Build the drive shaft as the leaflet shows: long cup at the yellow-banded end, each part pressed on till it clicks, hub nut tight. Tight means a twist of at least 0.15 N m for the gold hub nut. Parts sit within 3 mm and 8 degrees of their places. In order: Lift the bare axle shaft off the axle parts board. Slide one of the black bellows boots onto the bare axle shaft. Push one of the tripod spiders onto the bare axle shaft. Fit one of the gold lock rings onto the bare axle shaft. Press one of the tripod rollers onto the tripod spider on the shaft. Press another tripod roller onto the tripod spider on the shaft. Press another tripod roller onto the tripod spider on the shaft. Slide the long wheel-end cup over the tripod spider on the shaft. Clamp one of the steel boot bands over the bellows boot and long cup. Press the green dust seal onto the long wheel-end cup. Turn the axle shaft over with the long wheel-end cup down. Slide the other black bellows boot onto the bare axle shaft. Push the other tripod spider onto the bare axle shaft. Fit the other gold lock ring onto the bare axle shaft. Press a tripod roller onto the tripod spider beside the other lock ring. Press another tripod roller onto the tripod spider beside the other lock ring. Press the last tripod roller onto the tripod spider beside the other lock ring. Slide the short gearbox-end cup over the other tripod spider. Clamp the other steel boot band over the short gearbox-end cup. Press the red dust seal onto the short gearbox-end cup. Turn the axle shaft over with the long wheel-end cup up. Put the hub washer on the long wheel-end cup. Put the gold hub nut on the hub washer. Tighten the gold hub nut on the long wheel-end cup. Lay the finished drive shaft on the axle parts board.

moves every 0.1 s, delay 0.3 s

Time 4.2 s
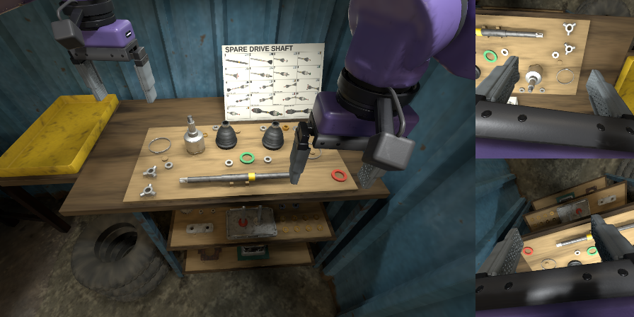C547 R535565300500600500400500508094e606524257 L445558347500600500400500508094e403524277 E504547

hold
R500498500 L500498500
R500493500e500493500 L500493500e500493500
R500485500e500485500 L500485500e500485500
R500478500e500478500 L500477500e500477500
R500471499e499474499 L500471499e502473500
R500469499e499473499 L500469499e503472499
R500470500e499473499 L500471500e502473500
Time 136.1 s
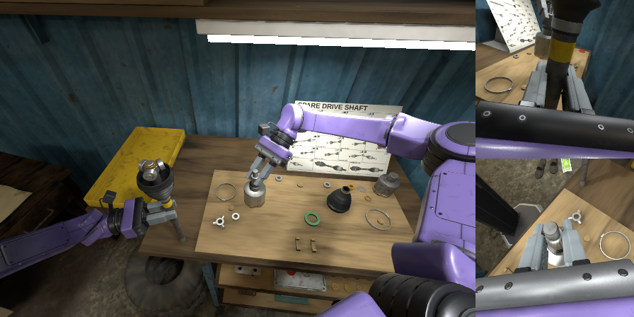C545 R510621346445568452435501576024e597564316 L457631331597499524524499403025e384578255 E477545

R468440454501514500500
R468437459501517500500
R467435463501520501500
R467432471501524502500
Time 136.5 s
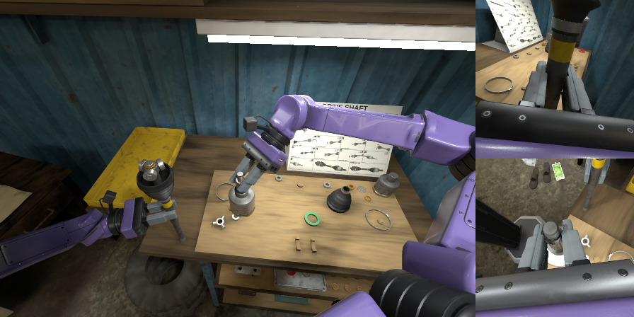C545 R499602328440569460445500584024e604561309 L457631331597499524524500403025e385578255 E477545

R468429478501528502500
R470425490501532502500
R472423501500536503500
R475429512500536504500e480461491
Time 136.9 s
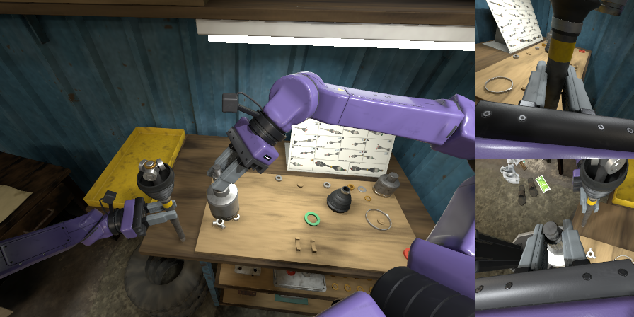C545 R487580316432569477468500595024e605554306 L457631331597499524524500403025e385578255 E477545

R477438520500534505500e477468495
R480462523500526504500e478477500
R481484522500516503500
R486501516
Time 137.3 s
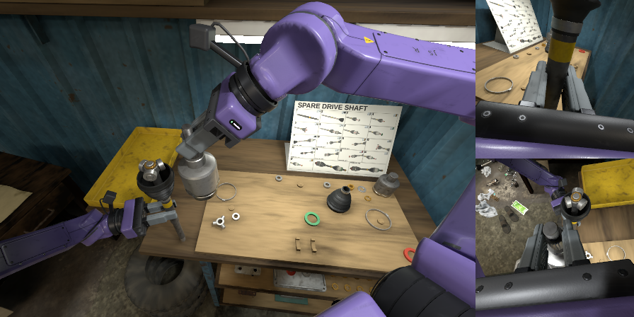C545 R479558316427569504504499600024e600539302 L457631331597499524524500403025e385578255 E477545

R491505510
R497503505
hold
hold
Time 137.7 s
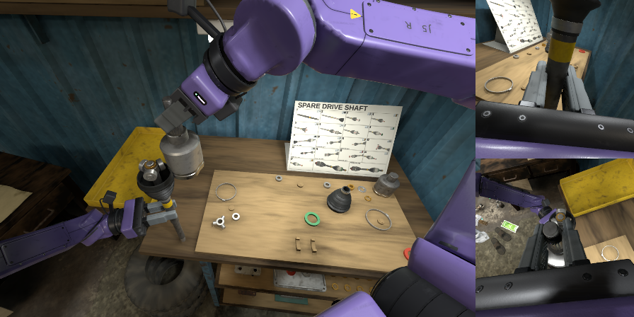C545 R471551323428566521528500596024e593532303 L457631331597499524524499403025e385578255 E477545

hold
hold
R497498500
R492498502
R483499504500499501500
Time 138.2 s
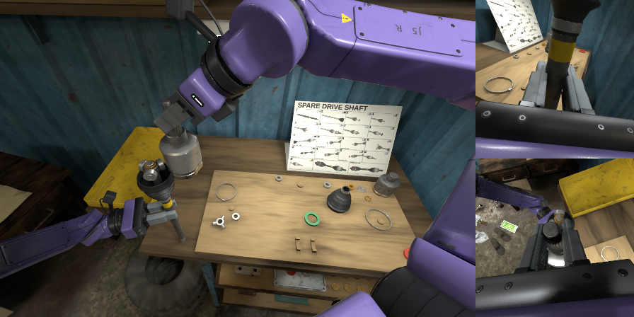C545 R471552324428566521528500596024e592532303 L457631331597499524524500403025e385578255 E477545

R475499507
R470500508500498501500
R468500510
R467501509500498501500
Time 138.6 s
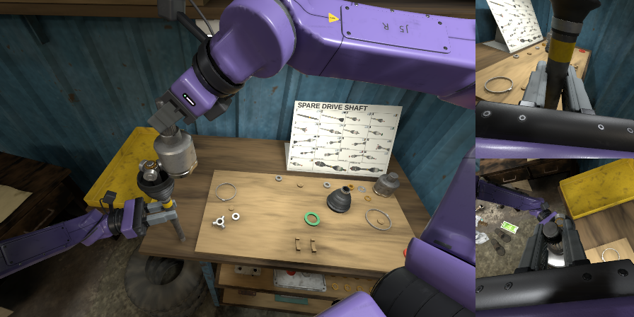C545 R468552325428566521528500596024e589531304 L457631331597500524524500403025e384578255 E477545

R469501509501498500500
R475503507
R482505505
R491505502500499501500
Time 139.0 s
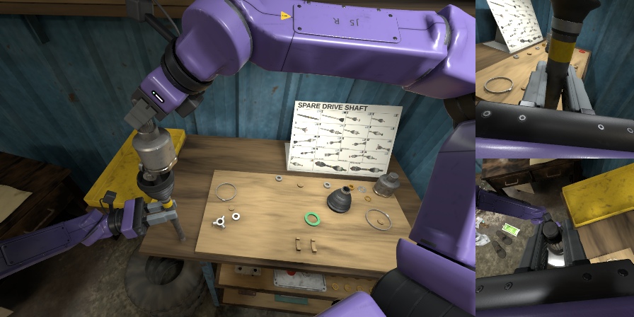C545 R456553329427566519526501597024e580529308 L457631331597499524524499403025e385578255 E477545

R497503501
R501500500
hold
hold
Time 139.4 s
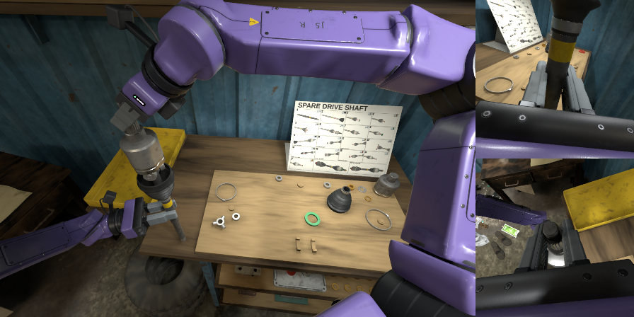C545 R449556331427566518524500597024e573528310 L457631331597499524524499403025e385578255 E477545

hold
R501497499
hold
hold
R502497499
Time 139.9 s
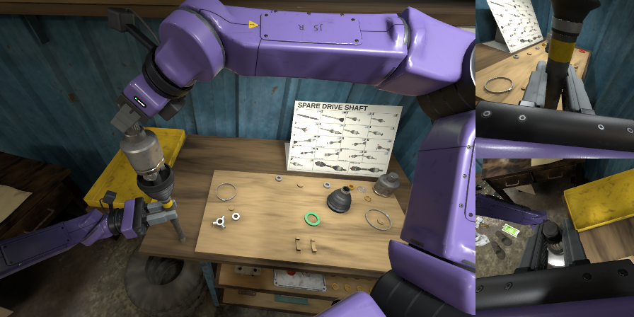C545 R449556331427566518524500597024e572528311 L457631331597499524524500403025e385578255 E477545

hold
hold
hold
hold
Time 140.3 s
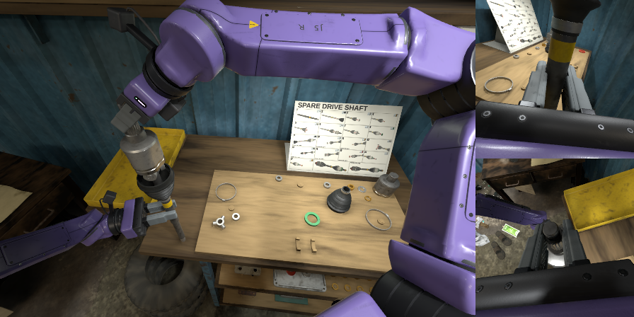C545 R449556331427566518524500597024e572528311 L457631331597499524524499403025e385578255 E477545

R502499499
R502502499
R502504499
R501504499
R501504499
R501504499
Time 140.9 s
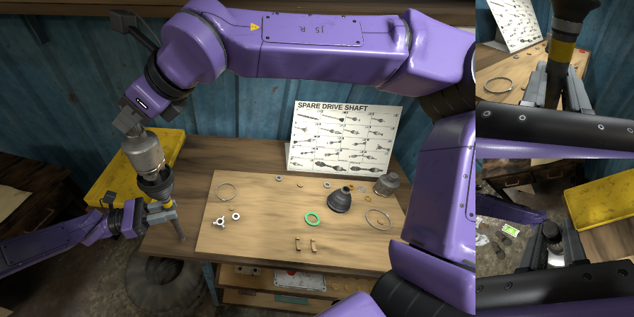C545 R449557331427566518524500597024e573528311 L457631331597499524524499403025e385578255 E477545

R501505499
R501505499
R501505499
R502504499
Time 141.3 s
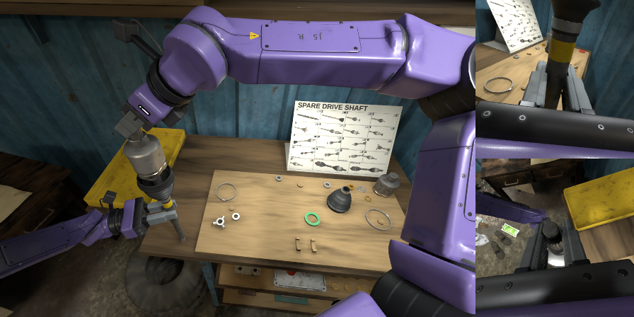C545 R450560331427566518524500597024e573529311 L457631331597499524524499403025e385578255 E477545

R502504499
R501504499500500500500
R501504499
R501504499
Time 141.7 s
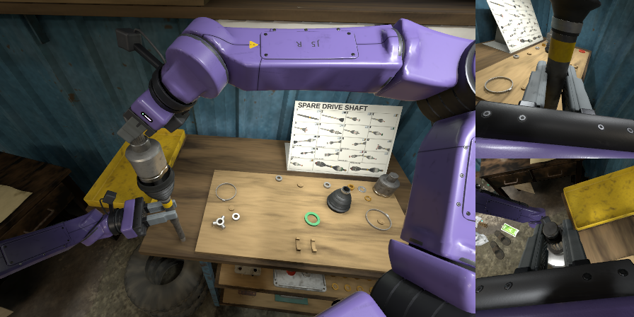C545 R450562331427566518524500597024e573530311 L457631331597499524524499403025e385578255 E477545

R501504499
R501505500
R501505500
R502504500
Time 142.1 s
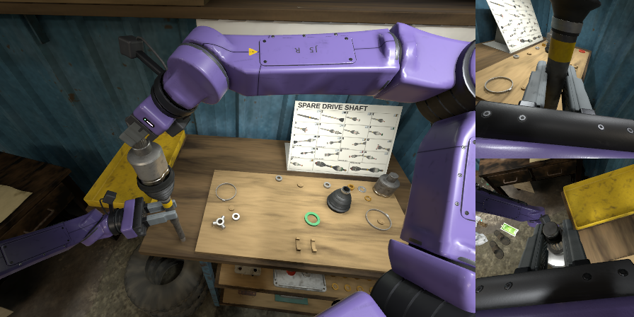C545 R450564331427566518524500597024e573530312 L457631331597499524524500403025e385578255 E477545

R501504499
R501504499
R501504498
R502505499
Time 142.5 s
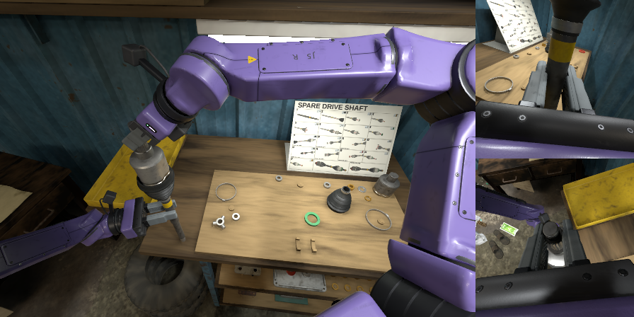C545 R450567331427566518524500597024e574531312 L457631331597499524524499403025e385578255 E477545

R501507499
R501510500500500499500
R500512501
R499515501
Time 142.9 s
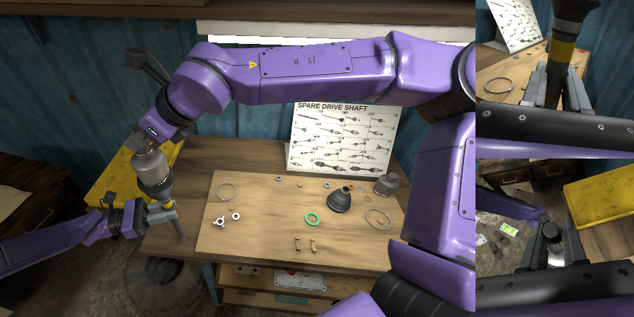C545 R450568331426565518524500597024e574531313 L457631331597499524524500403025e385578256 E477545

R499517501
R499499502500500499500
hold
R498499503499500498500
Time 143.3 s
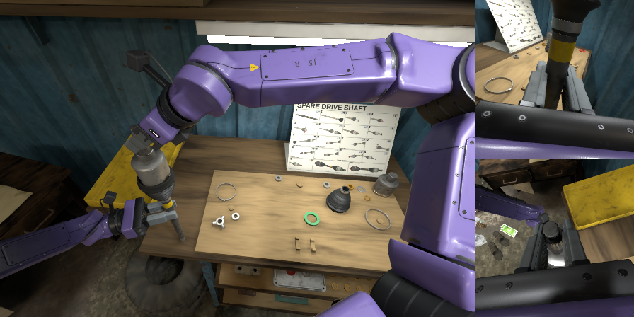C545 R450569331426564519524499597024e574531313 L457631331597500524524500403025e384578256 E477545

hold
hold
L500501500
R501497500500500500500
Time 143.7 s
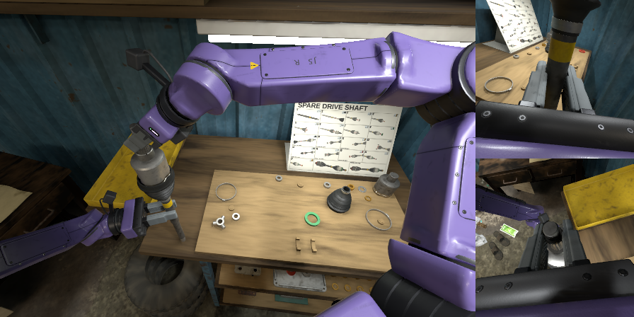C545 R450568331426565518524500597024e574531313 L457631331597499524524499403025e385578255 E477545

hold
hold
hold
hold
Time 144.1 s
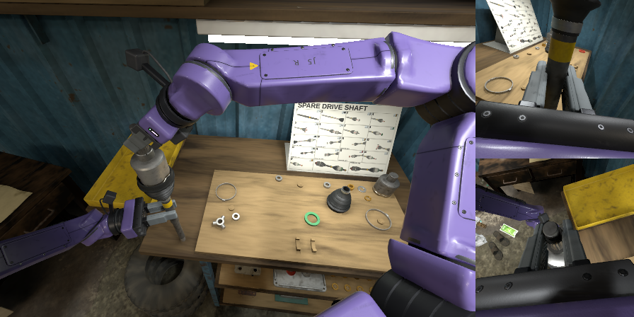C545 R450569331426565518524500597024e574531313 L457631331597499524524500403025e385578255 E477545

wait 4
R501500499500500500520
hold
hold
R500502500
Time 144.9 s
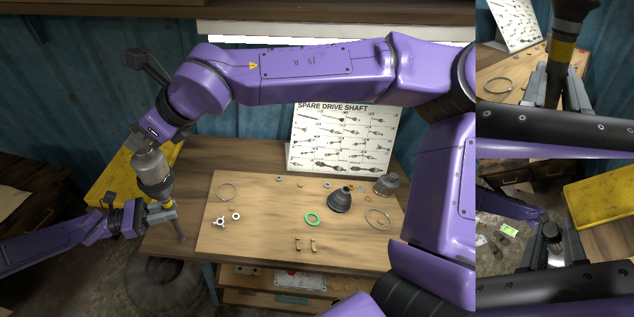C545 R450569331426565518524500597024e574531313 L457631331597499524524500403025e385578255 E477545

hold
R502501500500500499500
R506499498500500498500
R517493496
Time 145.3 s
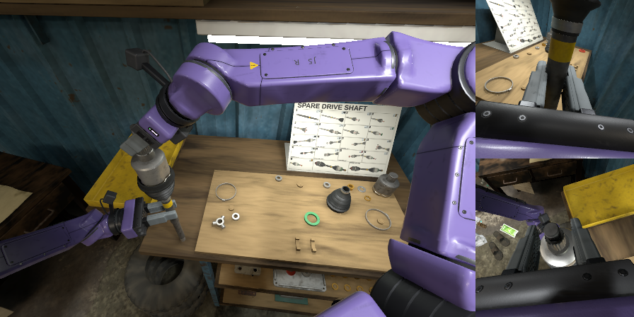C545 R450568331426564518524500597044e574531313 L457631331597500524524500403025e385578256 E477545

R529486493500500499540
R540477491500502503540
R547470489500504507540
R548476498498509512521
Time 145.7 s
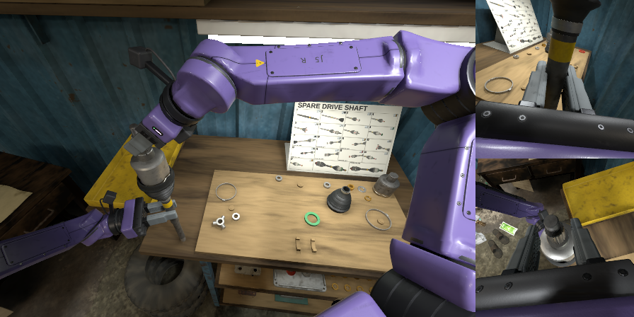C545 R453567330427566518524499597044e576531312 L457631331597499524524500403025e385578255 E477545

R547489510494514516500
R539514526489518517500
R531537538485519515500
R522556542484518511500
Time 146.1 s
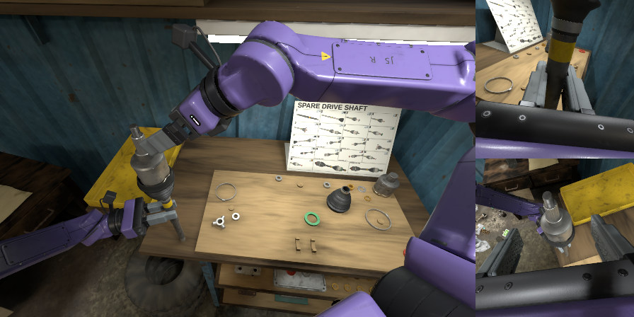C545 R469558328422558523530502595094e592536307 L457631331597499524524500403025e385578256 E477545

R517566539484517507500
R515572533485515503500
R515574528487514501500
R516577523488512499500
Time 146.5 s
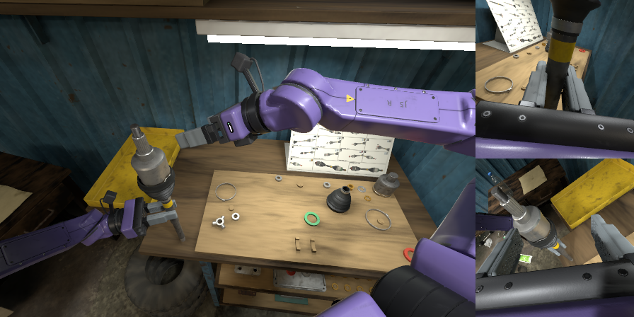C545 R480571340419549532548525584094e605550304 L457631331597500524524500403025e384578255 E477545

R517578519490511497500
R518580514491510495500
R519580510493510493500
R520580507495509491500
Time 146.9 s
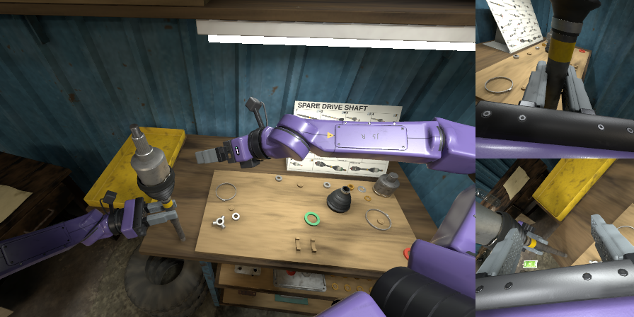C545 R485597350424553537560538570094e607558306 L457631331597499524524500403025e385578255 E477545

R521580505497508489500
R521578507502507487500
R520575510508507485500
R514562519516506485500
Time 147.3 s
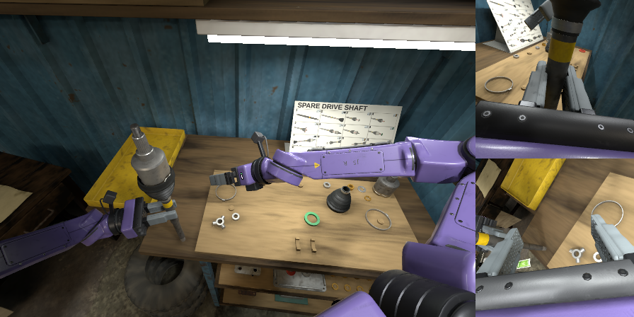C545 R492625353433562540571538560094e606564309 L457631331597500524524500403025e385578255 E477545

R505546528524506486500
R496533531524504490500
R490527527519503494500
R490522519511501497500
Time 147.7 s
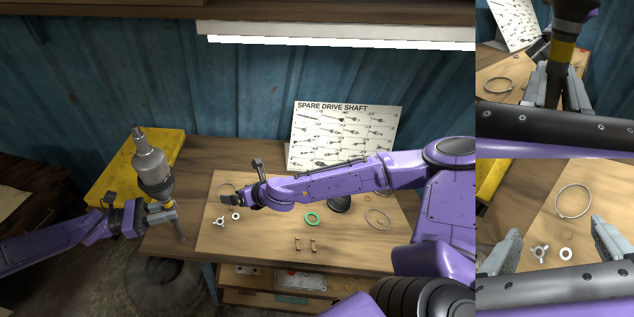C545 R498651358448568552580519557094e600571315 L457631331597500524524500403025e384578255 E477545

R493516511
R497509506
hold
hold
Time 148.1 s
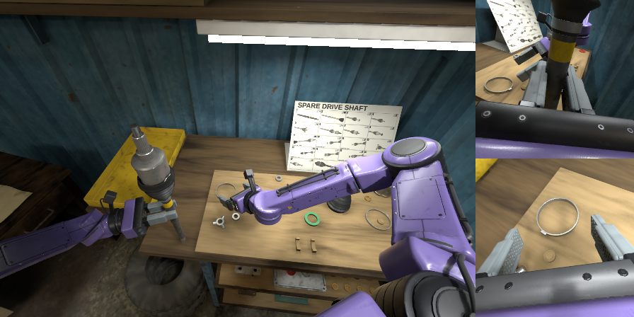C545 R496660366455559567583501556094e589578323 L457631331597500524524500403025e385578255 E477545

hold
hold
hold
R499500501
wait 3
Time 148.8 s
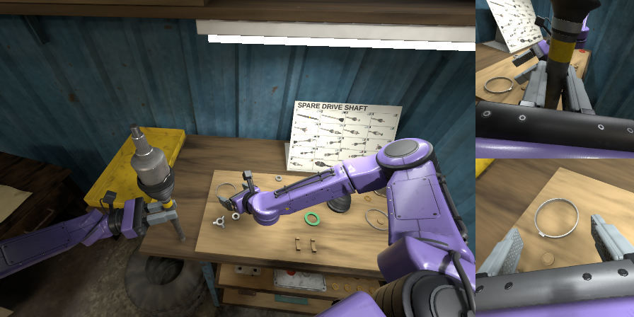C545 R496662368455559567583500556094e587579324 L457631331597499524524500403025e385578255 E477545

R498502503
R496505506
R491511513501500500500
R487515520
R484518524501500501500
R485519524
R487516519
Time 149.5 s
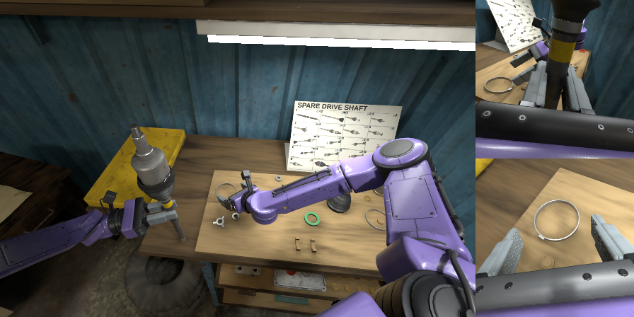C545 R494664370455559567583500556094e585580325 L457631331597500524524500403025e385578256 E477545

R490512515
R494508509
R496504506
hold
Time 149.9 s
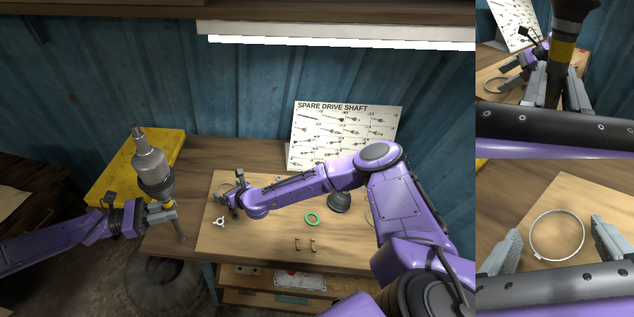C545 R489670378454558568583500556094e577584327 L457631331597500524524500403025e385578255 E477545

R499500501500500500460
R500500500500500500460
R500500500500500500460
R500500500500500500490
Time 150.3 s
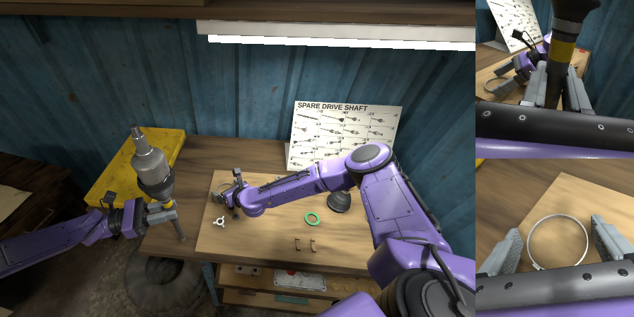C545 R487672380454558568583500556094e574586328 L457631331597499524524500403025e385578255 E477545

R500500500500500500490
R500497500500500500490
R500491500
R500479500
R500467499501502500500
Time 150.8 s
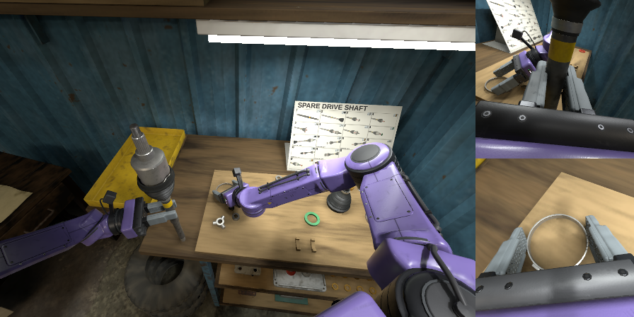C545 R487672380454558568583500556081e574586328 L457631331597499524524500403025e385578255 E477545

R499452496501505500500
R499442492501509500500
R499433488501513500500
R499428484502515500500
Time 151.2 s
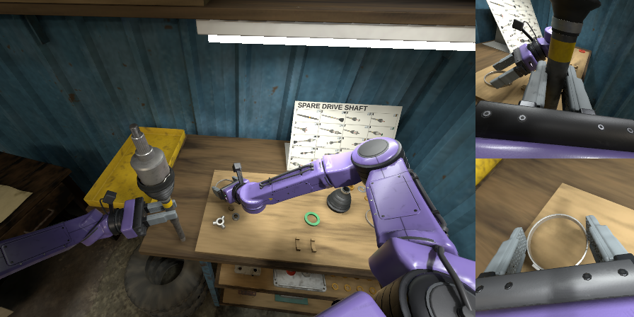C545 R487664380455557569584500555081e576582328 L457631331597499524524500403025e385578255 E477545

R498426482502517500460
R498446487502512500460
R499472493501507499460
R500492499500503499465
